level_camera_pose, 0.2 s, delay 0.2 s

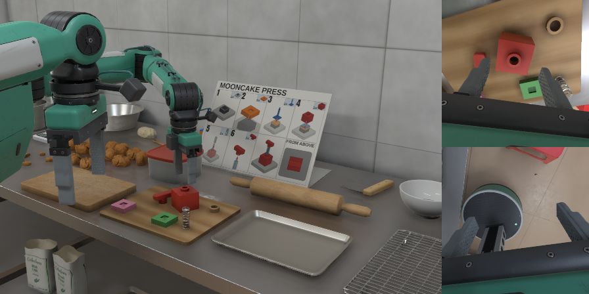R -204 274 704, 0 100 0, -13 0 -99, 110. L -94 470 1251, 0 100 0, 50 0 -86, 68. Base. Camera 575, 0 30 95, 100 0 0
R449569426500600500487500401110 L476618563500600500550500414068 B500500500

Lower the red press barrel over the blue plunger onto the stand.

L476627563500600500549500413068
